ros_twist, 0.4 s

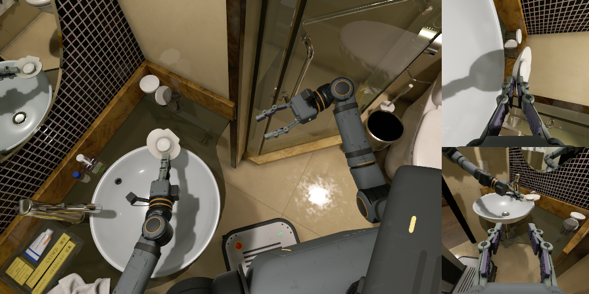R 460 -44 254, -11 96 -25, 99 11 0, 51. L 452 279 196, 92 -17 -35, 34 -8 94, 5. Camera 164 139 966, 35 -5 -94, -25 -97 -5

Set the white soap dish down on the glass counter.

right_twist: {linear: {x: 0.000, y: 0.000, z: 0.000}, angular: {x: 0.00, y: 0.00, z: 0.00}}
right_gripper: {position: 0.051}
left_twist: {linear: {x: 0.011, y: 0.095, z: 0.004}, angular: {x: -0.01, y: 0.01, z: 0.69}}
left_gripper: {position: 0.000}
